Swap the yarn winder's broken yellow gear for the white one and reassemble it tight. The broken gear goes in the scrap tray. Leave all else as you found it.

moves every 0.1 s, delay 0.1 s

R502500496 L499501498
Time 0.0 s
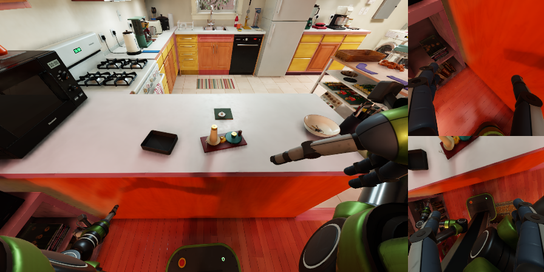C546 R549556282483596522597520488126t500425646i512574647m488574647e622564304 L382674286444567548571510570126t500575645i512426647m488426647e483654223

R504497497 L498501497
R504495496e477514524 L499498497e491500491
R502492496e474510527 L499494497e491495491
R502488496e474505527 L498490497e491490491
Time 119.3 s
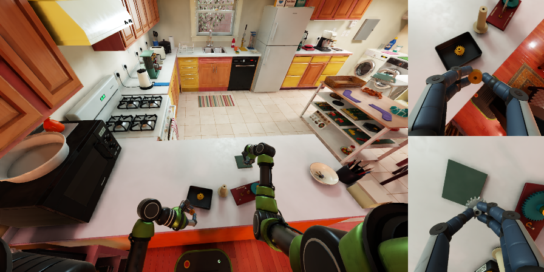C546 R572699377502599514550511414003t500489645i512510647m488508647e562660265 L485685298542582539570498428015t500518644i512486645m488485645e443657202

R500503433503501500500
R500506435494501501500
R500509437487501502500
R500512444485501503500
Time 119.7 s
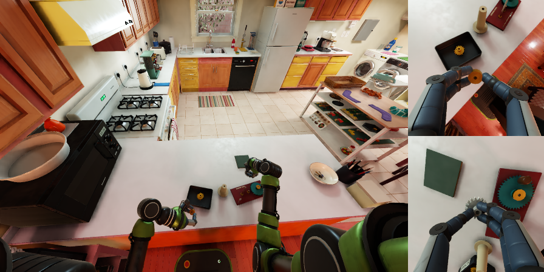C546 R571699355503599516549513414003t500489645i512510647m488508647e558663246 L485685299542582539570498428015t500518644i512486645m488485645e443657203

R500517453485500503500
R501521468490500502500
R501522482494500501500t500506498i500494497m500494497
R501517492
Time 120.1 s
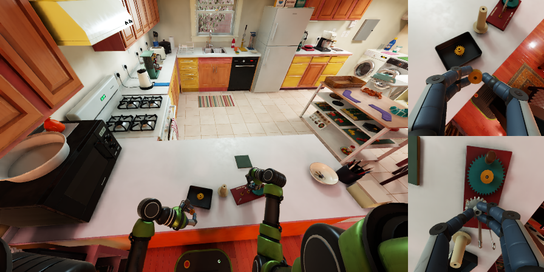C546 R571705340500600502549501413003t500489645i512510647m488508647e556663240 L485685298542582539570498428015t500518644i512486645m488485645e443657203

Lt500491497m500508497
R502503499m500494498
hold
hold
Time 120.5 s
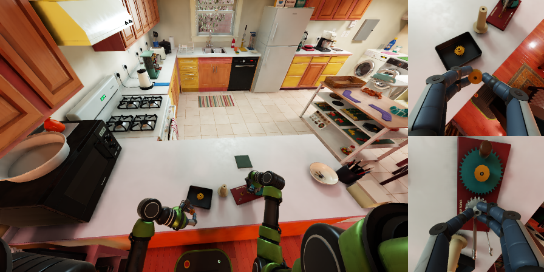C546 R571708338500600500549500413003t500489646i512509647m488508647e556663239 L485685298542582539570498428015t500518645i512486645m488485645e443657203

hold
hold
hold
R502501499500502500500
R502503499500505500500
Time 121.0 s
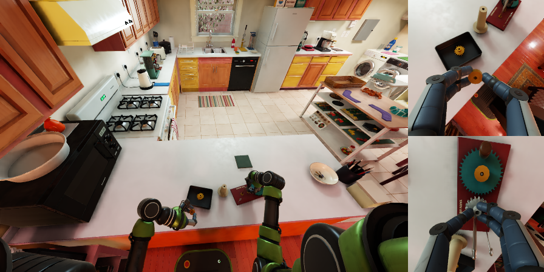C546 R571708338500600500548500412003t500489646i512509647m488508647e556663239 L485685298542582539570498428015t500518645i512486645m488485645e443657203

R502504499500508500500
R501505499500509500500
R501505499500509500500
R502506499500506500500
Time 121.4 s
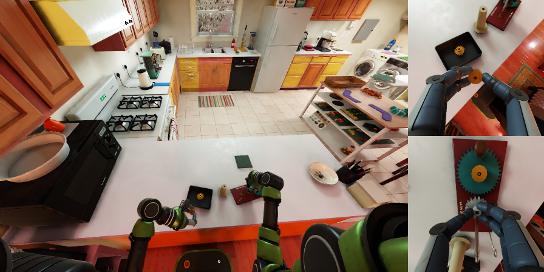C546 R571709339500600500539500408003t500489646i512509647m488508647e555663238 L485685298542582539570498428015t500518645i512486645m488485645e443657203

R502507499500504500500
R502507498
R502508498
R502508498
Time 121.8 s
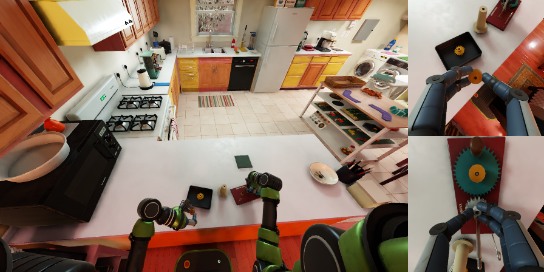C546 R571711339500600500536500407003t500489646i512509646m488508647e555663238 L485685298542582539570498428015t500518645i512486645m488485645e443657203

R502509498
R501500499t500508496m500493497 L502500499
Rm500494498
R502500499t500509496
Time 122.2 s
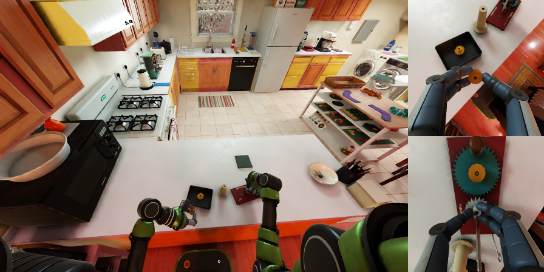C546 R571711339500600500536500407003t500489645i512509646m488508647e556663238 L485685299542582539570498428015t500518645i512486645m488485645e443657203

R502500499t500508497i500494498
hold
hold
Rt500506498i500494498m500495498
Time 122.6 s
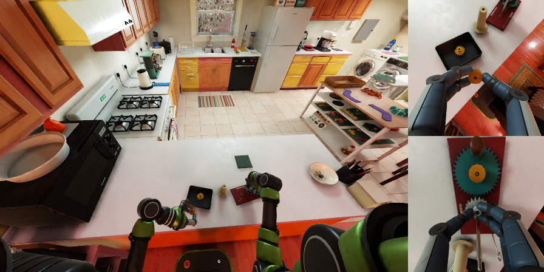C546 R571711339500600500536500407003t500489645i512510646m488508647e555663238 L485685298542582539570498428015t500518645i512486645m488485645e443657203

hold
hold
Ri500495498
hold
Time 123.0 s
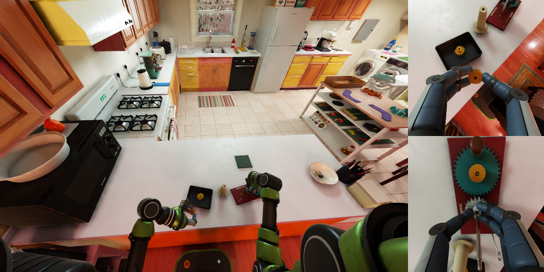C546 R571711339500600500536500407003t500489645i512509646m488508647e555663238 L485685298542582539570498428015t500518645i512486645m488485645e443657203

R502502498
hold
hold
R502502498
R502503497
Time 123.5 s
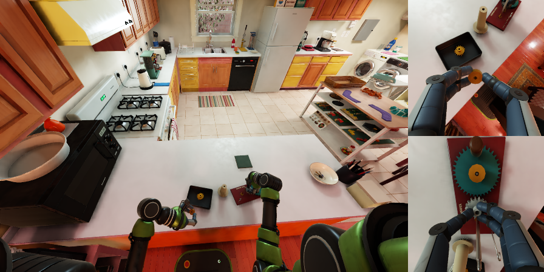C546 R571711339500600500536500407003t500488645i512509646m488508647e555663238 L485685298542582539570498428015t500518645i512486645m488485645e443657203

R502504497
R502506498
R502507498
R502508499
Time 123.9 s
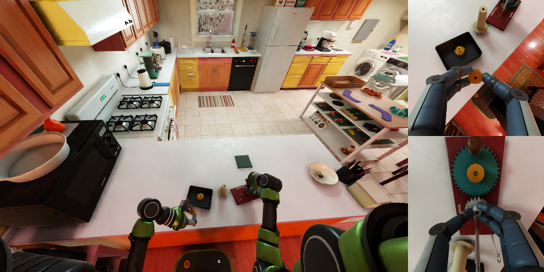C546 R571712338500600500536500407003t500488645i512509646m488508647e555663237 L485685298542582539570498428015t500518645i512486645m488485645e443657203

R502508499
R502508499
R502508498
R502508498
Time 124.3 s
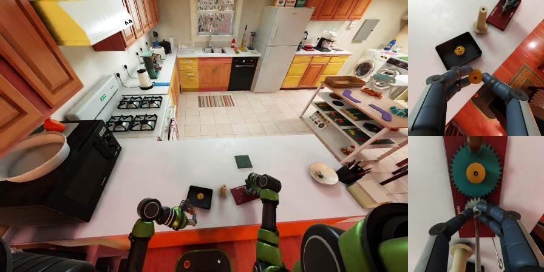C546 R571714338500600500536500407003t500488645i512509646m488508647e555663237 L485685298542582539570498428015t500518645i512486645m488485645e443657203

R502507498
Rt500508497i500494498m500494498
Rt500509497
Rt500509496i500493497m500493497
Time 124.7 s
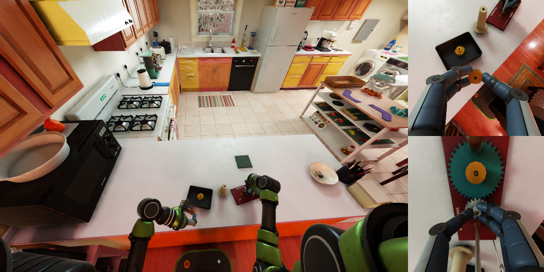C546 R571716338500600500536500407003t500488645i512509646m488508647e555663237 L485685298542582539570498428015t500518645i512486645m488485645e443657203

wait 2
Rt500497499i500503499m500500501
hold
Rt500497499
R502502499t500496499i500503499
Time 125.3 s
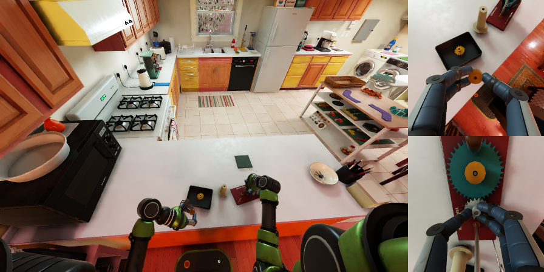C546 R571716338500600500536500407007t500485644i512511645m488507647e555663237 L485685298542582539570498428015t500518645i512486645m488485645e443657203

Rt500495500i500503500m500501500 L502501499
Rt500495501i500504500
Rt500499501i500505501
Rt500501501i500505501
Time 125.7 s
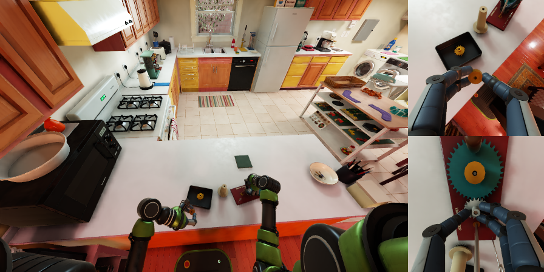C546 R571716338500600500536500407014t500480645i512515645m488507647e555663237 L485685299542582539570498428015t500518645i512486645m488485645e443657203

Ri500505501
Rt500502501i500505501
Rt500502501i500505501
Ri500505500
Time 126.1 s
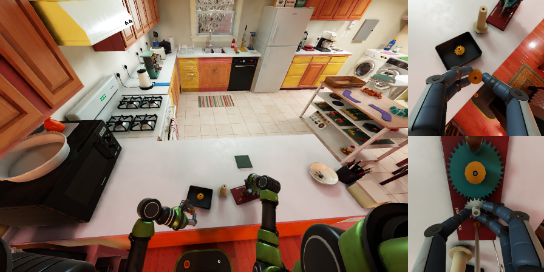C546 R571716338500600500536500407015t500483646i512521646m488507647e555663237 L485685298542582539570498428015t500518645i512486645m488485645e443657203

Ri500505500
R502500499i500502500
R502491499i500499500
R502478499t500499500m500501500
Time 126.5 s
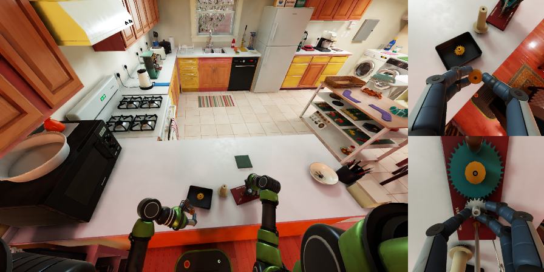C546 R571715338500600500536500407016t500483646i512524646m488508647e555663237 L485685298542582539570498428015t500518645i512486645m488485645e443657203

R502460499t500497500i500500501m500502500
R501449499500499500500t500496499i500502500m500504499
R499446498501498500500t500490500i500510500m500518500
R496451497502495499500t500484500i500517500m500525500
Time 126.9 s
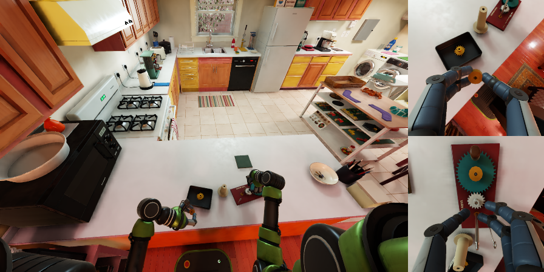C546 R571699338500600500537500407025t500478646i512526647m488513647e555663239 L485685298542582539570498428015t500518645i512486645m488485645e443657203

R491466496504490497500i500513500
R485482495506485496500i500505500
R480494493508482495500i500498500
R479499492509480495500i500496500m500501500
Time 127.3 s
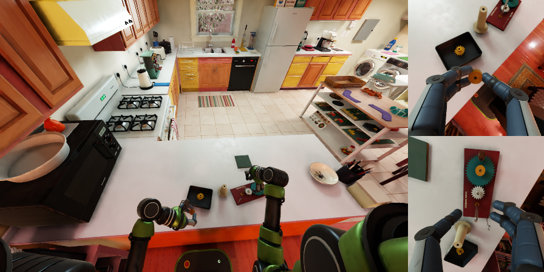C546 R566690337504600507551504414053t500465646i512537647m488534647e555663236 L485685298542582539570498428015t500518645i512486645m488485645e443657203

R478501492509480495500
R478502493509479495500
R478501493509479494500
R479501493509480494500
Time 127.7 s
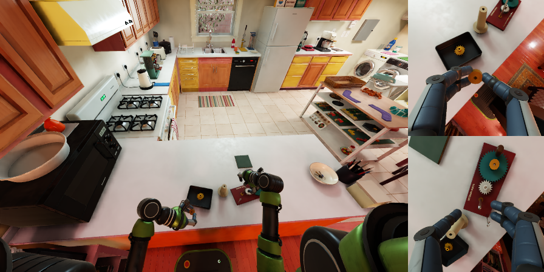C546 R558690335508598520571509430052t500465646i512534647m488534647e554662228 L485685298542582539570498428015t500518645i512486645m488485645e443657203

R479501493509480495500
R479502493509480495500
R479502492509479495500
R479501492509479495500
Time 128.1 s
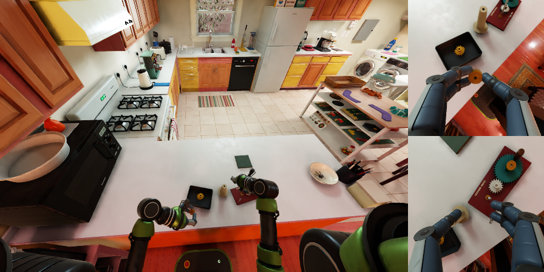C546 R550690333508594532586509450052t500465646i512534647m488534647e554661221 L485685298542582539570498428015t500518645i512486645m488485645e443657203

R479501493509479495500
R479501493509480495500
R480502493509480494500
R480502492509479494500
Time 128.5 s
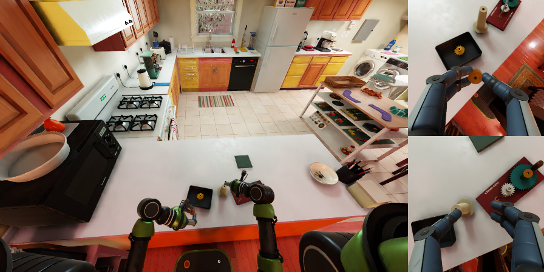C546 R542690332505589544596507474052t500465646i512534647m488534647e556659216 L485685299542582539570498428015t500518645i512486645m488485645e443657203

R480502493509479495500
R480502493509480495500
R482508495508483496500
R486515498507486496500 Lt500492498m500509497
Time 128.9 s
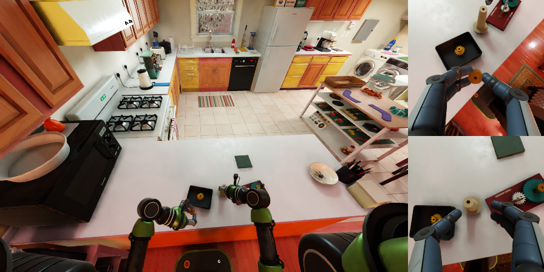C546 R534690330499584554600502499052t500465646i512534647m488534647e558658212 L485685299542582539570498428015t500518645i512486645m488485645e443657203

R492521501504491498500
R498523503
R501518502
hold
